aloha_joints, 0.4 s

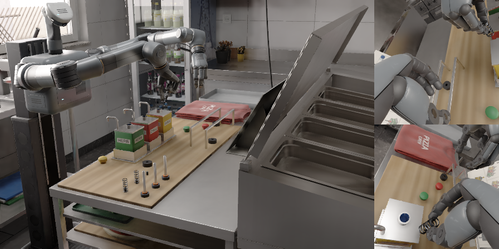R joints 90 41 -65 92 103 -70 3, 556 74 214, -16 -8 -98, 35 93 -13, 3, tips 16 33 123, 25 59 125, 6 45 63, -14 43 56. L joints 82 80 -65 92 118 -66 -25, 624 254 240, -1 0 -100, -57 82 1, 36, tips 17 -21 124, 26 -73 124, 6 -73 124, -13 -40 67. Torso joints 632. Base. Camera 1389 -1451 649, -41 86 -31, 90 43 -2
[1.435, 1.395, -1.126, 1.611, 2.053, -1.159, -0.441, 0.37, 0.017, -0.021, 0.124, 0.026, -0.073, 0.124, 0.006, -0.073, 0.124, -0.013, -0.040, 0.067, 1.577, 0.712, -1.133, 1.599, 1.797, -1.215, 0.054, 0.03, 0.016, 0.033, 0.123, 0.025, 0.059, 0.125, 0.006, 0.045, 0.063, -0.014, 0.043, 0.056, 0.632, 0.000, 0.000, 0.000]

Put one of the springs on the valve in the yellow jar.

[1.436, 1.393, -1.127, 1.612, 2.052, -1.158, -0.438, 0.37, 0.017, -0.021, 0.124, 0.026, -0.073, 0.125, 0.006, -0.073, 0.125, -0.013, -0.040, 0.067, 1.585, 0.615, -1.157, 1.573, 1.751, -1.189, 0.120, 0.00, 0.019, 0.044, 0.120, 0.024, 0.048, 0.121, 0.006, 0.045, 0.063, -0.013, 0.043, 0.056, 0.632, 0.000, 0.000, 0.000]
